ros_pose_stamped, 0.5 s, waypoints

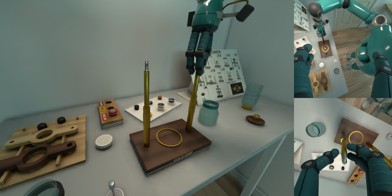R 506 -203 994, 0 1 -100, -66 75 1, 16, tips 0 -17 145, 12 16 146, -12 16 147. L 380 85 1381, -16 -67 -72, -98 5 17, 126, tips 0 75 145, 12 -74 147, -12 -74 147. Base. Head -9 24. Camera 199 -14 1053, 90 -14 -41, -15 -99 0
right_pose: {position: {x: 0.5063, y: -0.2033, z: 0.9938}, orientation: {x: -0.352, y: 0.936, z: 0.004, w: 0.001}}
right_gripper: {position: 0.0163}
right_thumb: {thumb_x: 0.0000, thumb_y: -0.0174, thumb_z: 0.1451}
right_index: {index_x: 0.0115, index_y: 0.0162, index_z: 0.1463}
right_middle: {middle_x: -0.0115, middle_y: 0.0158, middle_z: 0.1465}
left_pose: {position: {x: 0.3798, y: 0.0851, z: 1.3812}, orientation: {x: 0.660, y: -0.652, z: 0.195, w: 0.319}}
left_gripper: {position: 0.1261}
left_thumb: {thumb_x: 0.0000, thumb_y: 0.0751, thumb_z: 0.1454}
left_index: {index_x: 0.0115, index_y: -0.0741, index_z: 0.1465}
left_middle: {middle_x: -0.0115, middle_y: -0.0741, middle_z: 0.1465}
base: {forward: 0.0000, left: 0.0000, turn_left: 0.000}
head: {pan: -0.150, tilt: 0.419}

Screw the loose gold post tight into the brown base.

right_pose: {position: {x: 0.5078, y: -0.2001, z: 0.9929}, orientation: {x: -0.785, y: 0.620, z: 0.003, w: 0.003}}
right_gripper: {position: 0.0070}
right_thumb: {thumb_x: 0.0000, thumb_y: -0.0134, thumb_z: 0.1451}
right_index: {index_x: 0.0115, index_y: 0.0122, index_z: 0.1463}
right_middle: {middle_x: -0.0115, middle_y: 0.0108, middle_z: 0.1465}
left_pose: {position: {x: 0.3797, y: 0.0852, z: 1.3814}, orientation: {x: 0.660, y: -0.652, z: 0.195, w: 0.319}}
base: {forward: -0.0001, left: 0.0001, turn_left: 0.000}
